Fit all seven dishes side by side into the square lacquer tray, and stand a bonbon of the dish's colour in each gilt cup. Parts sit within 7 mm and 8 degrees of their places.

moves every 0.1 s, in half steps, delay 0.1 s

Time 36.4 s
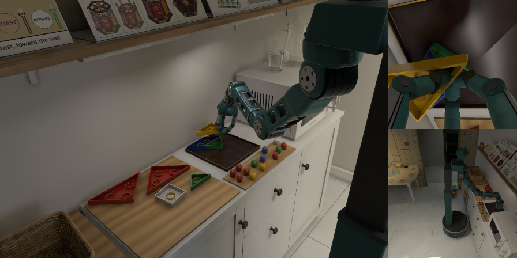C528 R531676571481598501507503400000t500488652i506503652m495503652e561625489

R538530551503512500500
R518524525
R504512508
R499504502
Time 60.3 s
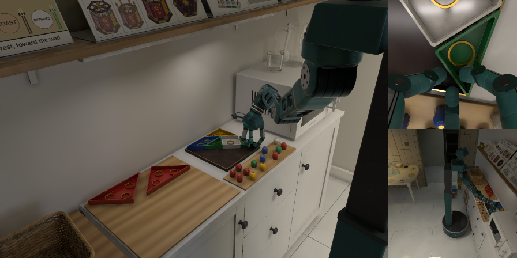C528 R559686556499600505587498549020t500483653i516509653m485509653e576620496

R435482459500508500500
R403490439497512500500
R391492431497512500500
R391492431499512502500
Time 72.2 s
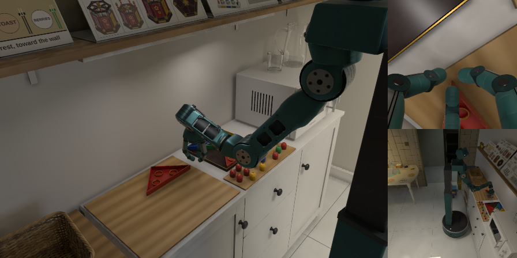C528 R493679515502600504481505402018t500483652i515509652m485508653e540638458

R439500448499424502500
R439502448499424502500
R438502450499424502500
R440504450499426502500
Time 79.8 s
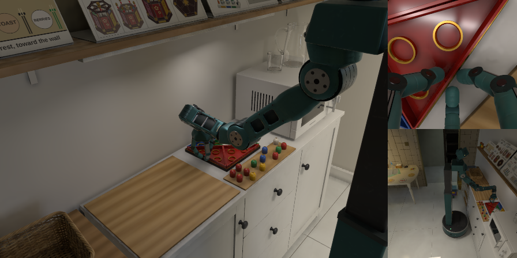C528 R505688534503600503431505428020t500480652i514508652m484510652e536628472

R500476500i501501500m502499500
R500470500
R500472500i499499500
R500482500
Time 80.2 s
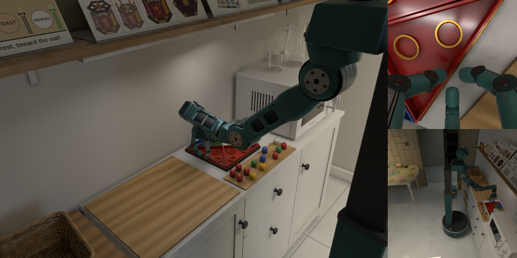C528 R505684534503600503431505428019t500483653i516509652m484509653e536628472

hold
hold
hold
R519494503t500494500i505503500m496503500
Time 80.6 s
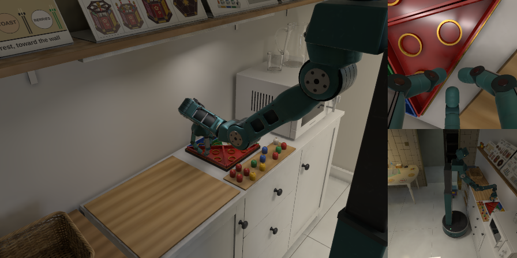C528 R505682534503600503431505428019t500483653i515509653m485509653e536628472

R539486507499498502500t500492500i507504500m493504500
R568474510
R593466513499496502500m497502500
R606464517497496500500
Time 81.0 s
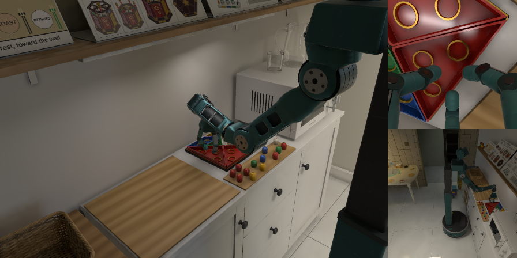C528 R518676536502600503432503427033t500475653i521512653m478513653e545634471

R609464516497496500500
R609466516499496502500
R609470516499496502500
R609474516497496500500
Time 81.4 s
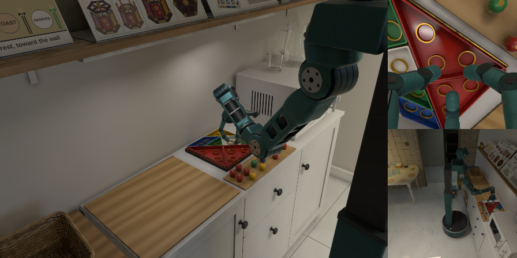C528 R542669540501600501434501425034t500475653i522513653m478513652e557638471

R609478516497496500500
R609480516498496499500
R601482514500496500500
R575488511
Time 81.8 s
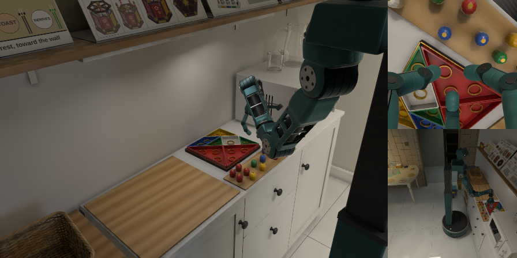C528 R565665543500600500437500422034t500475653i522513653m478513652e567639473

R547494506500498500500
R521496502
R506498502
hold
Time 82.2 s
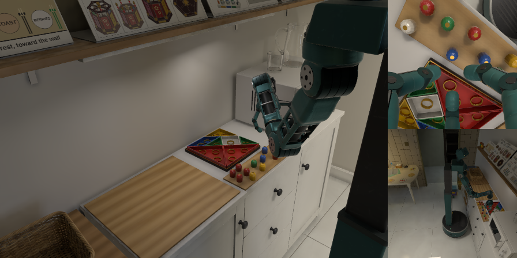C528 R572664544500600500438500422034t500475653i522513653m478513652e570639474

hold
hold
R500510500e499508502
R500528500e499526502
R498542499e500540500
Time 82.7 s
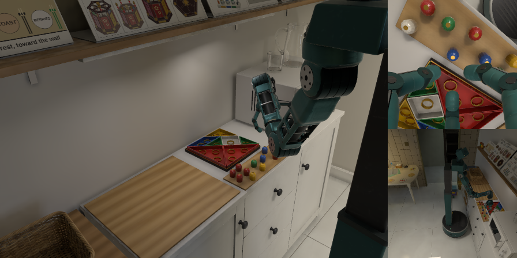C528 R572665544500600500438500422034t500475653i522513653m478513652e570642474

R498548499e498544499
R500548500e501542498
R500542500e500540500
R500526500e498534506
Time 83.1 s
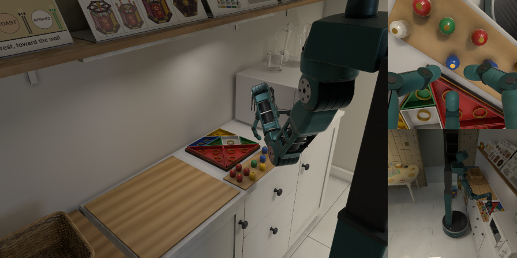C528 R572676544500600500438500422034t500475653i522513653m478513652e570651473

hold
hold
hold
hold
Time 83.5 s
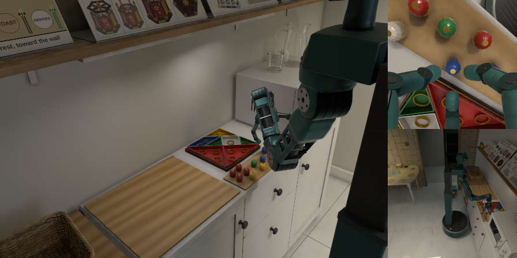C528 R572678544500600500438500422034t500475653i522513653m478513652e570653474

hold
R501522498
R501542496
R501542496
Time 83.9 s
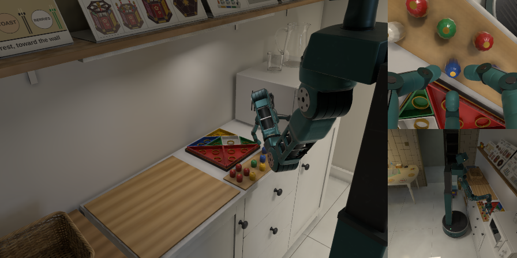C528 R572682543500600500438500422034t500475653i522513653m478513652e571655472

R500530500
R500518500
hold
hold
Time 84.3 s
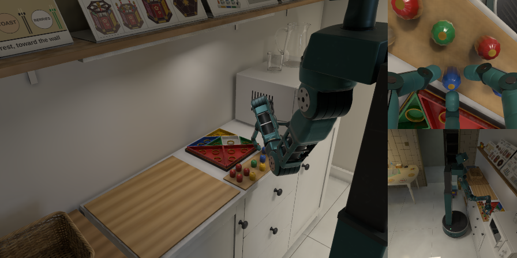C528 R572686543500600500438500422034t500475653i522513653m478513652e571656470

hold
Rt500505500i495497500m504497500
hold
Rt500505500i495497500m504497500
Rt500505500i495497500m505497500
Rt500501500i495497500m505497500
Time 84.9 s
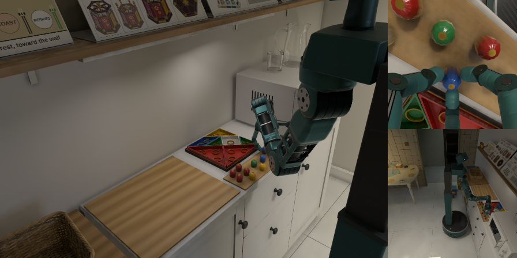C528 R572686543500600500438500422024t500480653i517510653m482510653e571656470

Rt500502499i498499499m502499499
R500500500t500505498i495497497m506497497
Rt500509496i491495494m510494494
Rt500510496i489493494m512493494
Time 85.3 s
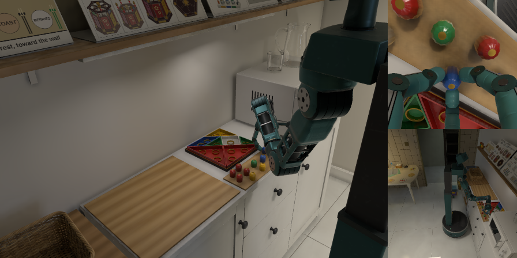C528 R572686543500600500438500422021t500481653i515509653m483510653e571656470

hold
R500490500
R500472500
R474460512500490500500
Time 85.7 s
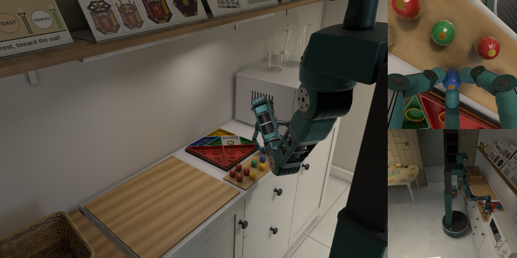C528 R572686543500600500438500422020t500481652i515509652m483510653e571655470

R428460533498474499500
R393464546498460499500
R381468551500456500500
R381476551500454503500
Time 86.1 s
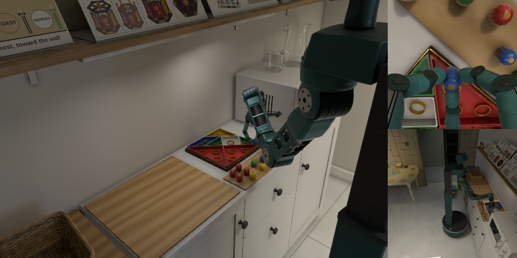C528 R555677551501600499456500410020t500482652i515509652m483510653e562648480

R381484551500454503500
R381496551502454501500
R381508551502454501500
R388516546502458501500
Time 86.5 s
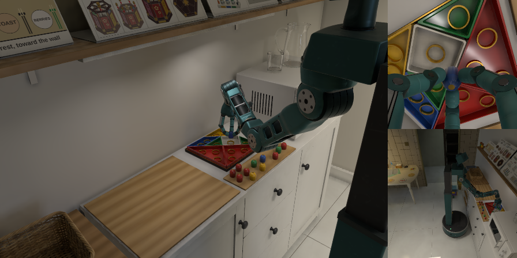C528 R529674562501600499489499401020t500482652i515509652m483510653e551636489

R401518542502464501500
R428516533503472503500
R456510521503482503500
R478506510502490501500
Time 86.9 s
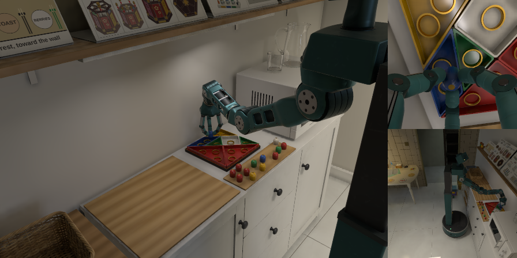C528 R511678570501600499513499401020t500482652i515509652m483510653e543623495

hold
hold
hold
hold
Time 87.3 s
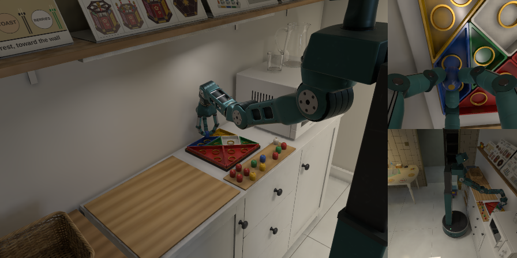C528 R509678571501600499516499401020t500482652i515509652m483510653e542622496

hold
R498518499502502501500
R498536499
R498538499
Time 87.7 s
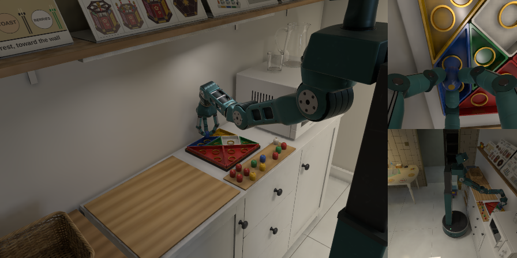C528 R509679571500600500516500401020t500482652i515509652m483510653e543623495

R498526499
R498514499
hold
Rt500508497i491495496m510493495
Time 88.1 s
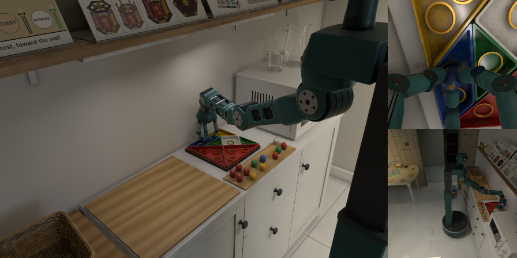C528 R509686571500600500515500401020t500482652i515509652m484510653e542623495

Rt500506497i493496497m508494496
Rt500505498i495497498m506496497
Rt500502499i498499499m502499499
Rt500499500i500500499m499500500
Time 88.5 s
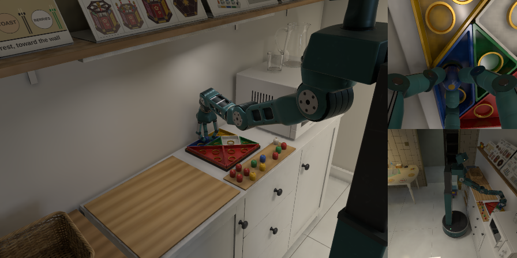C528 R509685571500600500515500401021t500481653i516509652m483510653e542623495

Rt500499500i501500500
Rt500498500i501501500m499501500
Rt500498500i502501500m498501500
Rt500494500i505503500m496503500
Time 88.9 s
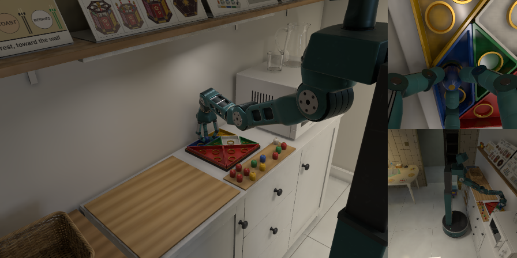C528 R508686571500600500515500401025t500479652i517510652m481511653e542623495

Rt500494500
Rt500494500
Rt500494501
Ri502501501
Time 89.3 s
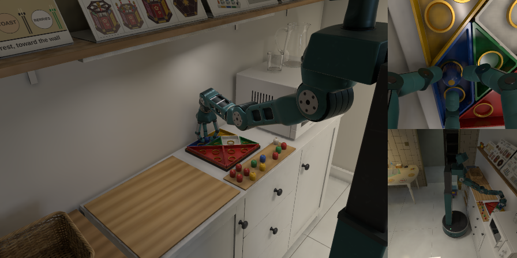C528 R508685570500600500515500401034t500475652i521512652m478513653e542623495

R502494501t500496501i501501500
R502486501t500497501
R500474500t500501501
R503470497t500503500
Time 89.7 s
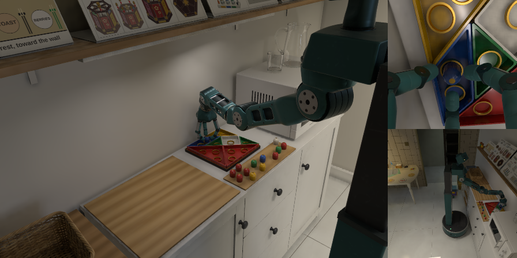C528 R509682571500600500515500401037t500471653i522513652m478513653e543623495

R514478483502504501500
R531488466502510501500
R544492451502514501500t500501500
R552492442503518500500
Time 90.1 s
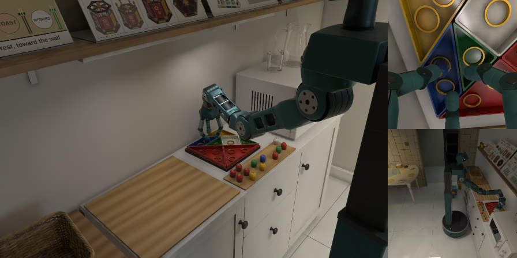C528 R514679564499600502509502400035t500474653i522513652m478513653e547634488

R560492435503520500500
R565492429503522500500
R573494420504524498500
R578496414504526498500
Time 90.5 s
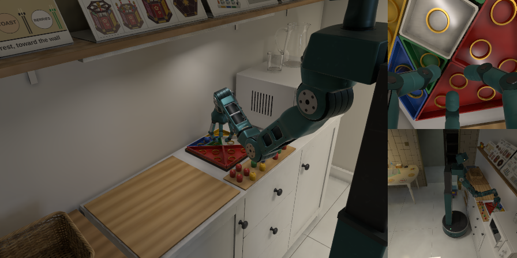C528 R528677549499600506493506400035t500474653i522513652m478513653e554649475

R580498411504528498500
R583500411503528497500
R583504411503528497500
R580506411503528497500
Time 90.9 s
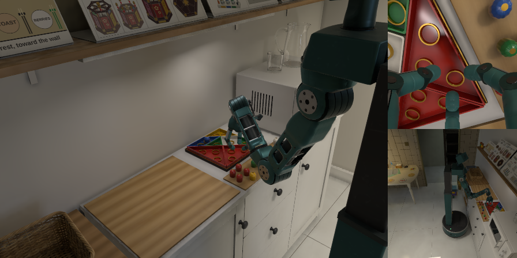C528 R546677530501599510473510404035t500474653i522513652m478513653e563660459

R578508414503526497500
R573508420504524495500
R556506440503518497500
R535506462501512498500
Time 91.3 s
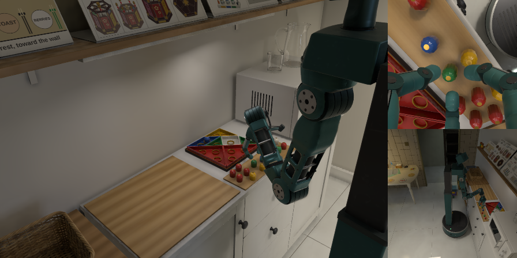C528 R561678513505599513458514410035t500474653i522513652m478513653e571665443

R517504483500506497500
hold
hold
hold
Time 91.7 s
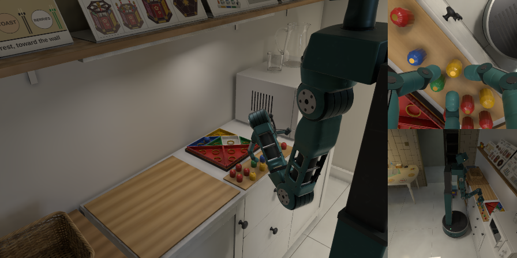C528 R563679511506599513455514412035t500474653i522513652m478513653e572665441

R500520500
R500538503
R502540501
R500530500
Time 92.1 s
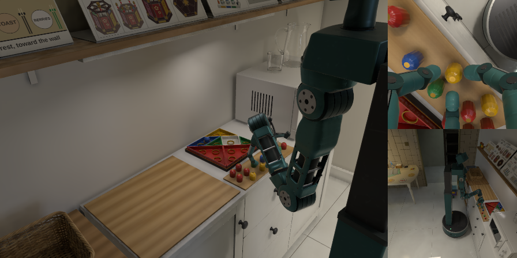C528 R563684511506599512456514411035t500474653i522513652m478513653e573665439

R500516500
hold
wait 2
Rt500506500i496498501m505497500
hold
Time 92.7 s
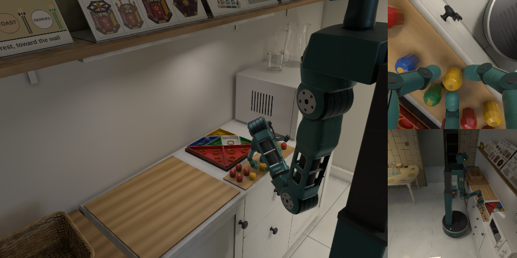C528 R563687512506599513456514412034t500475653i522513652m478513653e574666437

Rt500506500i496497500m506497500
Rt500506499i494497499m506497499
Rt500501499i494497499m503498499
Rt500502499i498499499
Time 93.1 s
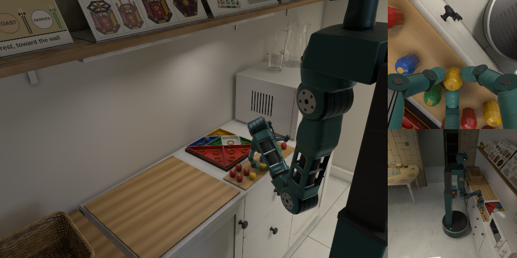C528 R563687512506599513456514412022t500481653i517510653m483510653e574666437

Rt500505498i495497497m507496497
Rt500509497i491495495m511493495
R500494500t500507497i492495496m510494495
R500482500
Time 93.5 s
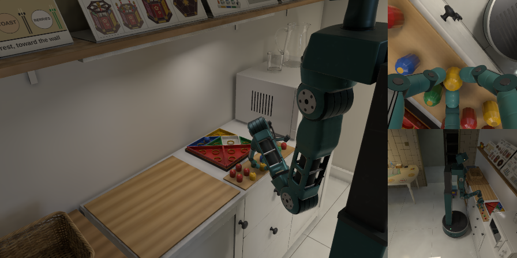C528 R563687511506599513456514412021t500482652i516509652m484509653e574666437

R500468500
R500456500
R488446521500496500500
R467436558500490500500
